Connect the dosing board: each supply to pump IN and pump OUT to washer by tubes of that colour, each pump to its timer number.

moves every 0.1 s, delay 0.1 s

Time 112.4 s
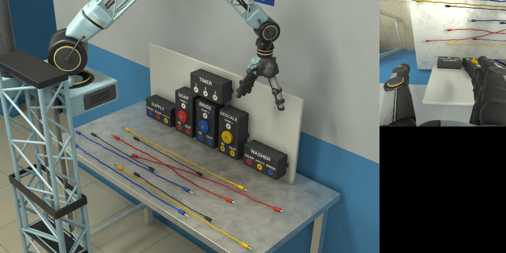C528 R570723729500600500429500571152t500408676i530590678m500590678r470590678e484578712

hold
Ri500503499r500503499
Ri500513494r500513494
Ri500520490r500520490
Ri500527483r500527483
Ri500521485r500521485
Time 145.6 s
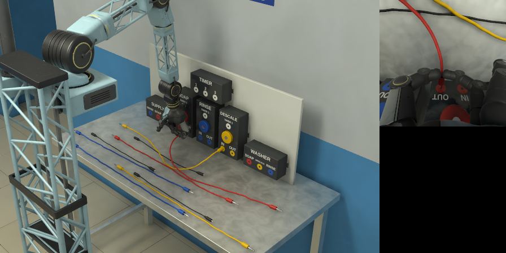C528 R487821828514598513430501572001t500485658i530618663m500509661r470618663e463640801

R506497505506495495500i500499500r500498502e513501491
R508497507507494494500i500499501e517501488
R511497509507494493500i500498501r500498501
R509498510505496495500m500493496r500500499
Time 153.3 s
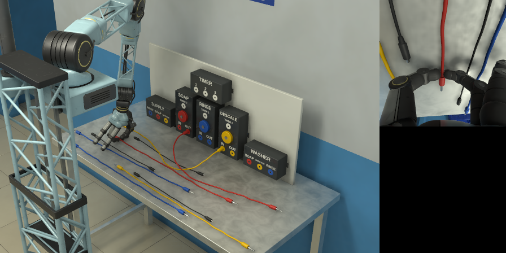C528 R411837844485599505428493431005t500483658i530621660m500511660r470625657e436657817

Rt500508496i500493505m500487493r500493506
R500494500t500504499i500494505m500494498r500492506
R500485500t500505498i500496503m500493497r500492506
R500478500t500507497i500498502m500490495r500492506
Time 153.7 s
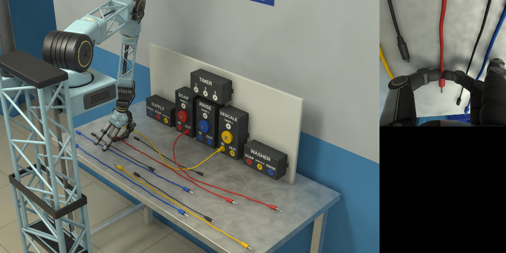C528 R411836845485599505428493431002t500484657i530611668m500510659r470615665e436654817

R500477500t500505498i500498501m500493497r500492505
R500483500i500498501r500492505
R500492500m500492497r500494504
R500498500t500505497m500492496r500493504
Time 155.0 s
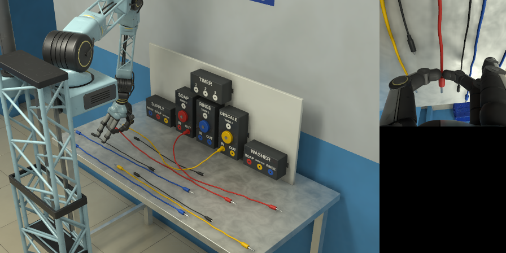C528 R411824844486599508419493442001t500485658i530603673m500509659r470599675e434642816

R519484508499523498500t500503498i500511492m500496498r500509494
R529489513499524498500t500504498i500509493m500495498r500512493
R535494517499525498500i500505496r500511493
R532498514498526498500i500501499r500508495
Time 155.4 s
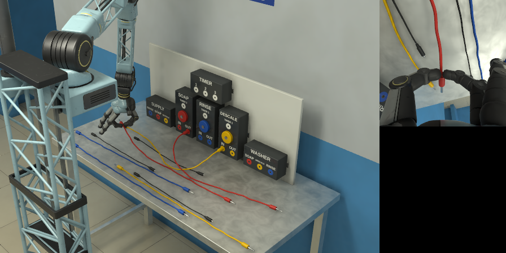C528 R418819848490599511405494468002t500484658i530614666m500510660r470607670e433638815

R522499510498527498500i500501499r500506496
R514499507499528498500
R511499505499528498500
R512499505498528498500
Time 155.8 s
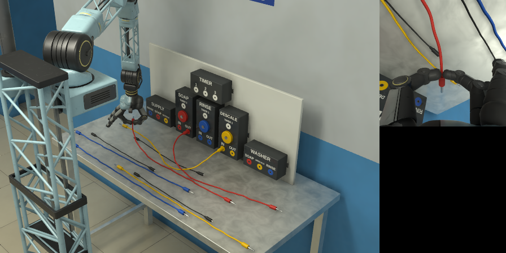C528 R429818853498599511401496513002t500484658i530616664m500510660r470616664e428637817

R512499506498528498500
R512499506498527498500i500501499r500501499
R511499505499526499500e477504506
R511499506499523499500e479504505
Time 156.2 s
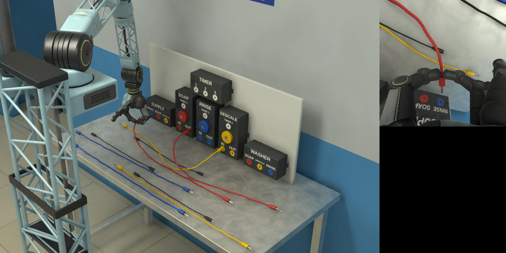C528 R434818855503600508414499551002t500484658i530617663m500510660r470617664e419638819

R512500508499519499500
R514502511499513499500
R516504514
R513503512500501499500
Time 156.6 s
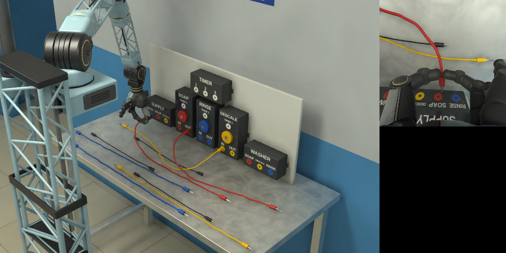C528 R440818859506600506429500571002t500484658i530617663m500510660r470617663e416642820

R507502506i500500501
R501500501i500499501r500499501
Ri500497502r500498501
Ri500498501
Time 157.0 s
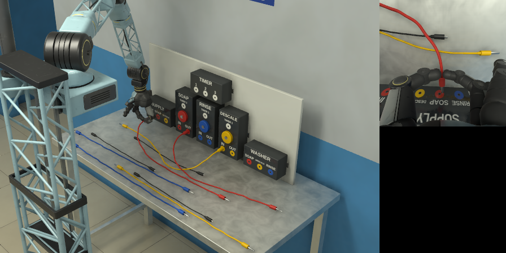C528 R442819862507600505429501571002t500484658i530618663m500510660r470617663e415643821

Ri500499501r500499501
hold
hold
R506503502500502501500
R512506504500504501500
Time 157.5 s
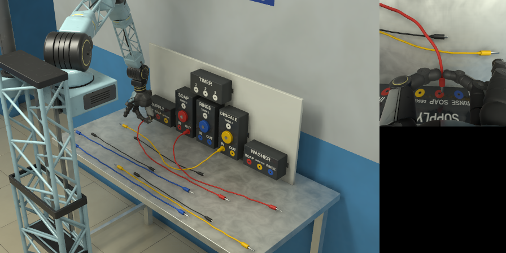C528 R442819862507600506429501571002t500484658i530616665m500510660r470616664e415643821

R513507505500503501500
R509506505
R506506506
R505505505
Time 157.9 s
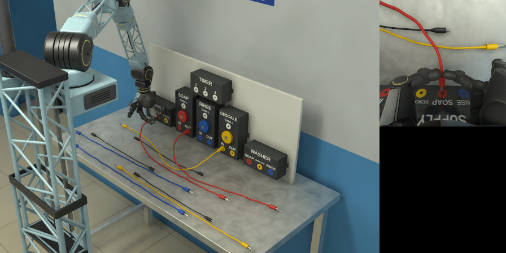C528 R447822864506600505432500573002t500484658i530615665m500510660r470615665e419648821

R505503505
R504501503
R501499502501500499500
R500497501502499498500
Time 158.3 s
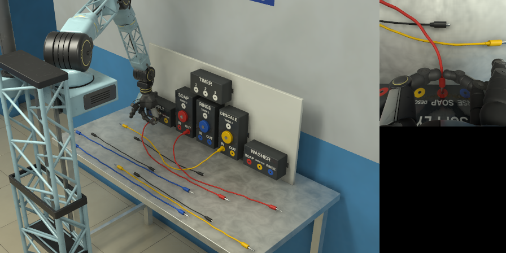C528 R448823866506600505432500573002t500485658i530615665m500510660r470615665e420649821

R499496501503498497500
R500496501503498497500
R500497501
hold
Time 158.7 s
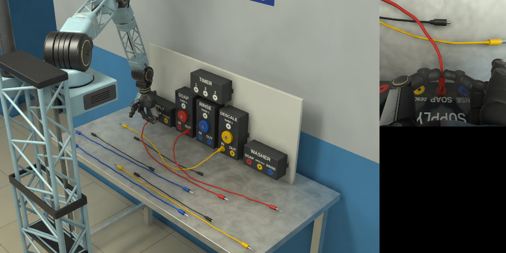C528 R448822866509599509430500572002t500485658i530615665m500510660r470615665e418647821

hold
hold
R502498502503498497500
R505497504507496493500
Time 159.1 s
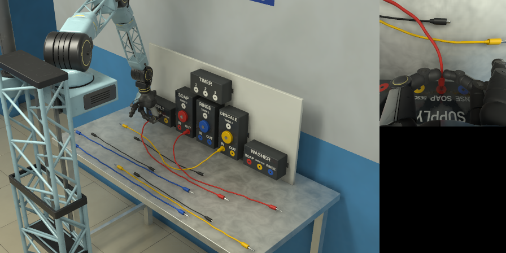C528 R448821867510599510430500572002t500485658i530615665m500510660r470615665e418647821

R507496507509494491500
R509496509510494491500
R509498509508495493500i500501499
R511497511505497496500t500504498m500494496
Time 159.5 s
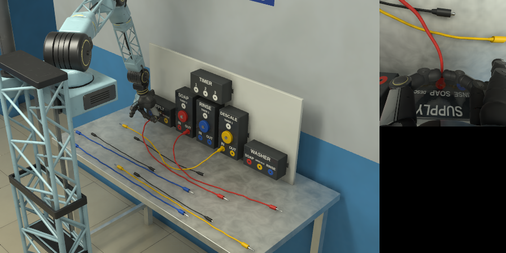C528 R450821868519596522425500566001t500485658i530615665m500509660r470615665e416646821

R513497514t500505498i500499500m500493496
R515497517502499498500m500492495
R514496517t500506497m500491495r500499500
Rm500490494
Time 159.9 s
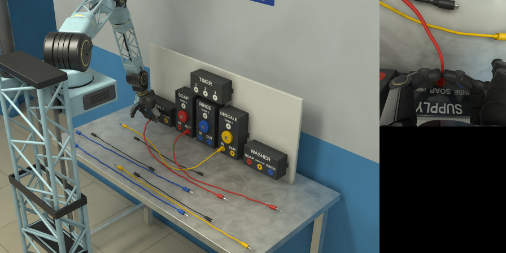C528 R452821870521594525424500565002t500485657i530614665m500510661r470615665e415647821

Rt500506497i500500501m500489494r500499501
hold
Rt500507496i500498501m500488493r500499501
Rt500508496i500501499m500487492r500498501
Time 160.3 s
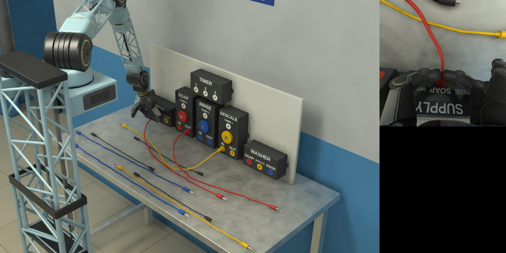C528 R452821870522594525424500565002t500485658i530615665m500510661r470614665e415647821

R508496509501499500500i500503498
R505496506t500504497i500505496m500492494r500503498
R502496503t500498499i500506495m500502498r500509494
R501498501t500493500i500505496m500509499r500511491
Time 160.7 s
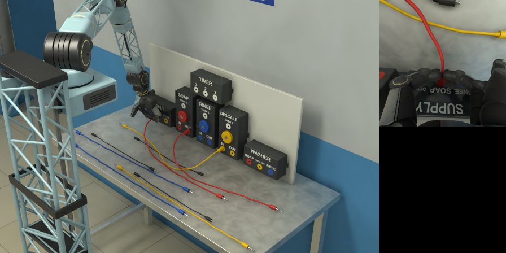C528 R452821870521594525424500565002t500485658i530618663m500510661r470613666e416647821

R501500501t500492501i500505496m500511501r500508493
R501502500t500492501i500505496m500508501
R500501499t500493501i500504496
R497495495t500498500
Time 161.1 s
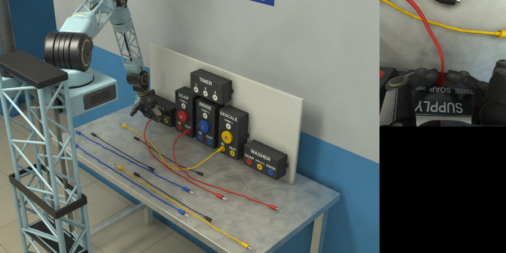C528 R452821870521594526424500565017t500479658i530622660m500519660r470624657e416646821

R494487492t500501500i500504497
R490483488i500505496
R487484485i500503497
R488487486
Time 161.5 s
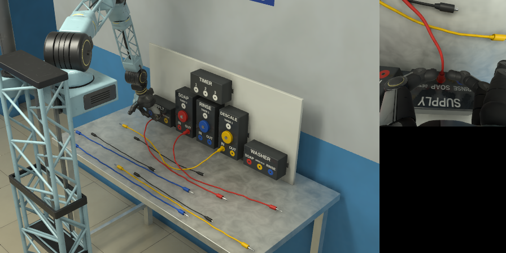C528 R449816866521594526424499565019t500477658i530625657m500520660r470625657e415639820

R491489488
R495494493i500503497
hold
hold
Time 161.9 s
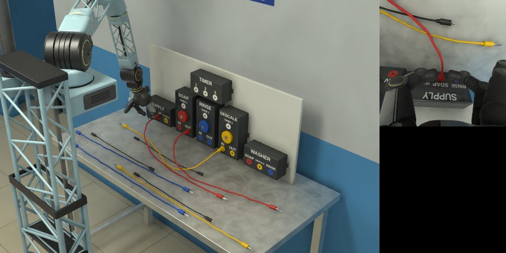C528 R445812862521594526424499564019t500478658i530622659m500520660r470625657e413636819

hold
hold
R500498500500506500500
R500496500500512500500
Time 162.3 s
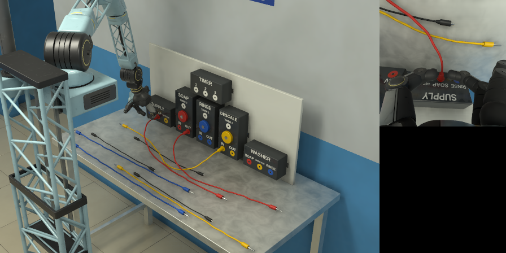C528 R446812862521594526424500565019t500478658i530622659m500520660r470625657e412636820

R499495501500518500500
R501495498500522500500
R510496484500519500500
R520497467499514500500
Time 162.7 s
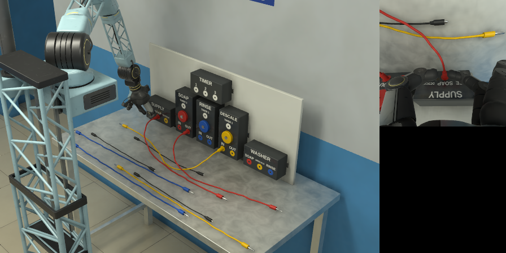C528 R446810861527594519444499583019t500478658i530622659m500520660r470625657e400636821

R530500452499509501500e540491494
R533501447500506501500e561489489
R535502444500505502500e571490484
R534502444499504502500e570493480
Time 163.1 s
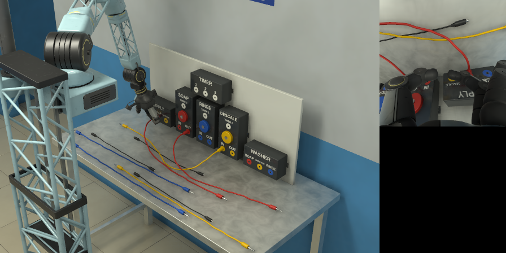C528 R459810841528595515456499590019t500478658i530622659m500520660r470625657e422632817

R534502445499504502500e567495477
R534502445500505502500e564497474
R534502445500507502500e562498471
R534502444500509502500e560499468
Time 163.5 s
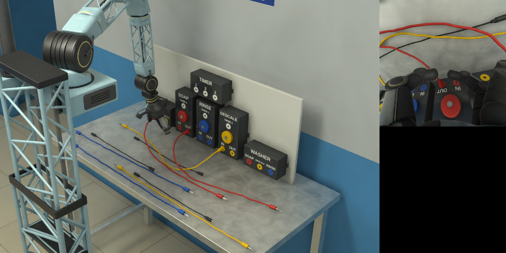C528 R473811818527595513462498592019t500478658i530622659m500520660r470625657e450630806

R534502444500510503500e557500465
R534502444501512503500e555500462
R534501445501514502500e552500459
R534500445501516502500e550500456
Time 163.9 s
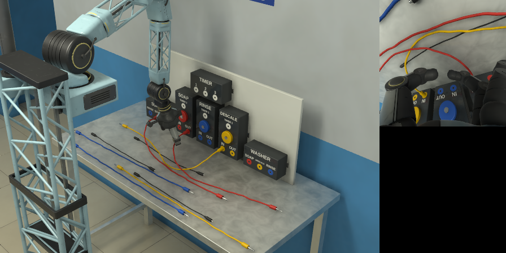C528 R488812795526596510477496597019t500478658i530622659m500520660r470625657e473630790

R534501446501517503500e547499453
R534501445501519503500e544499450
R534501444501521503500e541499447
R534499445501523503500e537498446
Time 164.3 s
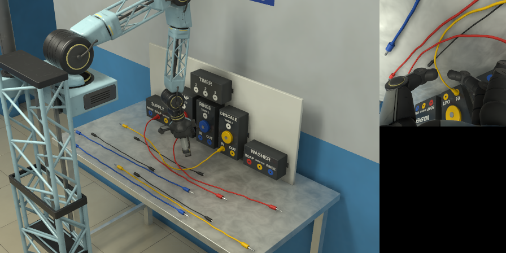C528 R501813774524597505500494600019t500478658i530622659m500520660r470625657e488630775

R534500445501524503500e533498446
R534500446502524503500e529498446
R534500446502525503500e525498446
R534500445501525503500
